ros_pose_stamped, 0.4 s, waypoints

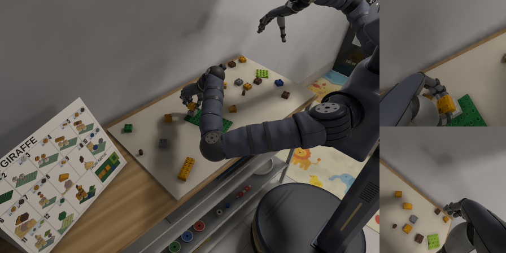R 494 -134 298, 0 0 -100, 100 0 0, 96, tips 15 -12 123, 21 106 124, 4 106 125, -13 107 122, -28 104 102. L 604 227 67, 0 0 -100, -97 -22 0, 26, tips 15 -26 124, 24 -66 125, 6 -67 125, -10 -43 56, -22 -42 51. Camera -72 937 889, 50 -51 -70, -71 -70 0
right_pose: {position: {x: 0.4935, y: -0.1342, z: 0.2978}, orientation: {x: -0.707, y: -0.707, z: 0.000, w: 0.000}}
right_gripper: {position: 0.0960}
right_thumb: {thumb_x: 0.0149, thumb_y: -0.0120, thumb_z: 0.1231}
right_index: {index_x: 0.0211, index_y: 0.1056, index_z: 0.1242}
right_middle: {middle_x: 0.0039, middle_y: 0.1063, middle_z: 0.1253}
right_ring: {ring_x: -0.0126, ring_y: 0.1067, ring_z: 0.1216}
right_little: {little_x: -0.0281, little_y: 0.1043, little_z: 0.1022}
left_pose: {position: {x: 0.6035, y: 0.2266, z: 0.0672}, orientation: {x: 0.782, y: -0.623, z: -0.001, w: 0.001}}
left_gripper: {position: 0.0257}
left_thumb: {thumb_x: 0.0149, thumb_y: -0.0259, thumb_z: 0.1242}
left_index: {index_x: 0.0241, index_y: -0.0663, index_z: 0.1254}
left_middle: {middle_x: 0.0063, middle_y: -0.0669, middle_z: 0.1250}
left_ring: {ring_x: -0.0101, ring_y: -0.0430, ring_z: 0.0559}
left_little: {little_x: -0.0217, little_y: -0.0415, little_z: 0.0511}

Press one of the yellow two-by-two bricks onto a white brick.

right_pose: {position: {x: 0.4935, y: -0.1344, z: 0.2980}, orientation: {x: -0.707, y: -0.707, z: 0.000, w: 0.000}}
left_pose: {position: {x: 0.6035, y: 0.2267, z: 0.0632}, orientation: {x: 0.783, y: -0.623, z: -0.002, w: 0.001}}
left_gripper: {position: 0.0114}
left_thumb: {thumb_x: 0.0179, thumb_y: -0.0538, thumb_z: 0.1151}
left_index: {index_x: 0.0214, index_y: -0.0520, index_z: 0.1214}
left_middle: {middle_x: 0.0052, middle_y: -0.0534, middle_z: 0.1200}
left_ring: {ring_x: -0.0102, ring_y: -0.0435, ring_z: 0.0555}
left_little: {little_x: -0.0210, little_y: -0.0406, little_z: 0.0519}
